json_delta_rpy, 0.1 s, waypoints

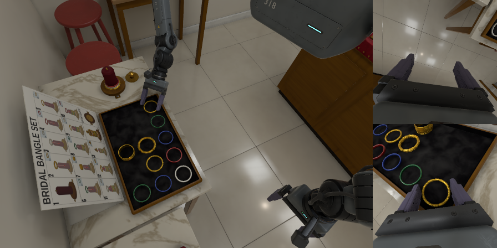R 361 -313 26, 68 33 -66, 44 -90 0, 69. L 376 326 228, 3 -4 -100, -12 -99 3, 94. Base. Camera 643 169 829, -37 -33 -87, -73 68 5

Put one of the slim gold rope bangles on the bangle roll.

{"right": {"position": {"x": 0.0, "y": 0.0, "z": 3.5}, "rotation": {"roll": -0.2, "pitch": 0.2, "yaw": -0.4}, "grip": 0.68}, "left": {"position": {"x": -0.5, "y": -0.1, "z": 0.7}}, "base": {"forward": 0.1, "left": -0.4, "turn_left": 0.1}}
